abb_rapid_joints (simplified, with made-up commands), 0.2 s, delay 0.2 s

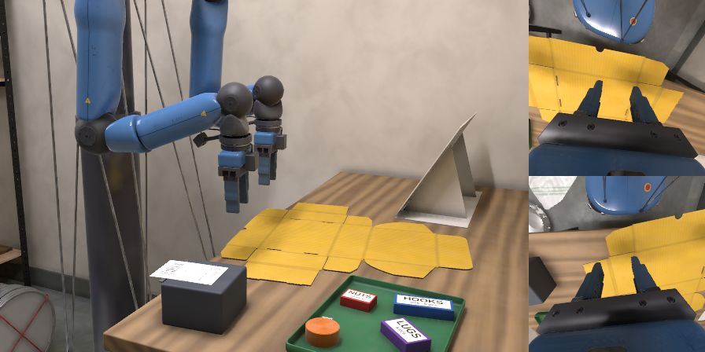R joints -12 -13 124 5 -111 6, 336 -143 128, -2 9 -100, -14 99 9, 50. L joints -29 -15 126 0 -111 37, 304 93 130, 0 0 -100, -14 99 0, 50. Torso joints 770. Base. Camera 850 -1164 454, -39 89 -23, 91 41 1
T_ROB_R: MoveAbsJ [-12.1,-13.2,124.3,5.4,-110.7,6.0], v10, fine, tool0;
T_ROB_R: g_MoveTo 50.3;
T_ROB_L: MoveAbsJ [-28.6,-14.8,126.0,-0.1,-111.2,36.6], v10, fine, tool0;
T_ROB_L: g_MoveTo 50.1;
Set_torso [769.6];
Set_base [0.0,0.0,0.0];

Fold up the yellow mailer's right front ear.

T_ROB_R: MoveAbsJ [-11.6,-13.0,124.0,5.5,-110.7,5.6], v30, fine, tool0;
T_ROB_L: MoveAbsJ [-28.8,-14.5,125.7,-0.2,-111.3,36.8], v30, fine, tool0;
Set_base [-0.9,1.2,0.0];
